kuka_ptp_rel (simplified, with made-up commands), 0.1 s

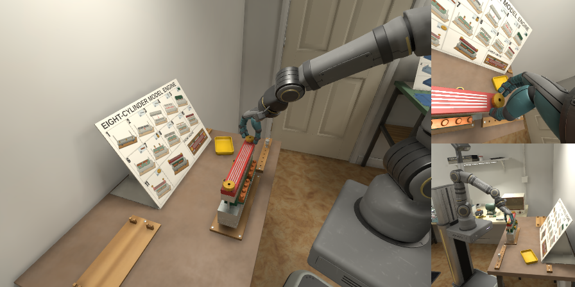R joints -34 -6 -24 128 -37 30 55, 447 30 171, -2 0 -100, 96 -29 -2, 35, tips 13 15 105, 20 63 105, 5 63 105. Torso joints 534. Base. Camera 151 532 521, 55 -63 -54, -76 -65 -1

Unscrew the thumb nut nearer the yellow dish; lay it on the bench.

PTP_REL {A1 -0.30, A2 4.10, A3 1.46, A4 -4.52, A5 1.83, A6 8.56, A7 10.40}
GRIP(34.8)
